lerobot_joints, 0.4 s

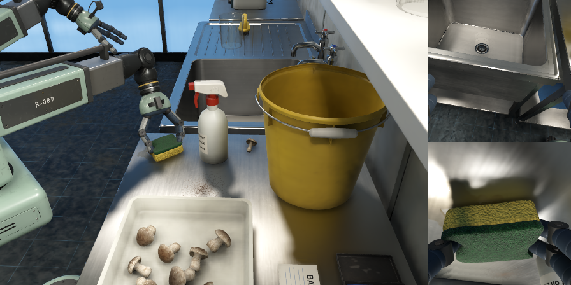R joints -16 85 95 -27 -98 25, 522 -150 926, -9 -49 -86, 98 -17 0, 67, tips 0 -48 145, 12 37 146, -12 37 146. L joints 24 100 54 45 -80 28, 611 237 1103, 55 -51 -66, -63 -77 7, 126, tips 0 75 145, 12 -74 147, -12 -74 147. Torso joints 674. Camera 22 -968 1535, 54 65 -54, 76 -65 -3
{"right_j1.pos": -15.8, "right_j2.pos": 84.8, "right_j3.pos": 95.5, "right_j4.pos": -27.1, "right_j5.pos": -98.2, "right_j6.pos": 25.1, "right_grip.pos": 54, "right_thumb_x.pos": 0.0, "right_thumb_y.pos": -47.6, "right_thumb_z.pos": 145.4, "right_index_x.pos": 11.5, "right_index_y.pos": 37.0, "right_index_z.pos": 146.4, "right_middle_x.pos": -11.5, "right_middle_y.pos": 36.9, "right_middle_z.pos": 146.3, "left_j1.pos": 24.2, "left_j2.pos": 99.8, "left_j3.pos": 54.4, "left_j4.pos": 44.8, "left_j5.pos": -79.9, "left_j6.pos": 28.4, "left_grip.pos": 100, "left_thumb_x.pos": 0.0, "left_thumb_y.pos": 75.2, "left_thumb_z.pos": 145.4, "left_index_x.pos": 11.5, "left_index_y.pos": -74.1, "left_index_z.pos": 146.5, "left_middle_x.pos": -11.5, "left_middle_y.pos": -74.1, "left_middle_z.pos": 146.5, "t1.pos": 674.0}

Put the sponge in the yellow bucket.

{"right_j1.pos": -14.4, "right_j2.pos": 84.3, "right_j3.pos": 56.5, "right_j4.pos": -27.3, "right_j5.pos": -97.1, "right_j6.pos": 24.1, "right_grip.pos": 42, "right_thumb_x.pos": 0.0, "right_thumb_y.pos": -41.5, "right_thumb_z.pos": 145.6, "right_index_x.pos": 11.5, "right_index_y.pos": 33.4, "right_index_z.pos": 146.5, "right_middle_x.pos": -11.5, "right_middle_y.pos": 33.3, "right_middle_z.pos": 146.7, "left_j1.pos": 24.1, "left_j2.pos": 99.8, "left_j3.pos": 54.5, "left_j4.pos": 44.8, "left_j5.pos": -79.9, "left_j6.pos": 28.4, "left_grip.pos": 100, "left_thumb_x.pos": 0.0, "left_thumb_y.pos": 75.2, "left_thumb_z.pos": 145.4, "left_index_x.pos": 11.5, "left_index_y.pos": -74.1, "left_index_z.pos": 146.5, "left_middle_x.pos": -11.5, "left_middle_y.pos": -74.1, "left_middle_z.pos": 146.5, "t1.pos": 673.8}
